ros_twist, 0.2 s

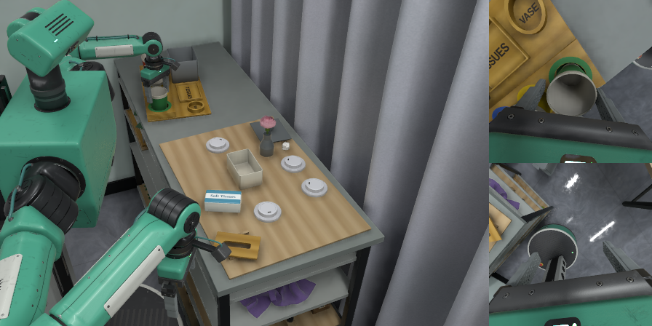R 355 -372 259, -1 0 -100, -23 -97 0, 110. L 193 669 86, 0 0 -100, -59 -81 0, 85. Base. Camera 450 -998 1080, 4 78 -63, 100 -4 1

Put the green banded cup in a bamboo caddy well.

right_twist: {linear: {x: 0.001, y: 0.002, z: 0.000}, angular: {x: 0.00, y: 0.00, z: 0.00}}
right_gripper: {position: 0.110}
left_twist: {linear: {x: 0.007, y: -0.005, z: 0.077}, angular: {x: 0.00, y: 0.00, z: 0.00}}
left_gripper: {position: 0.088}
cmd_vel: {linear: {x: 0.000, y: 0.000}, angular: {z: 0.00}}
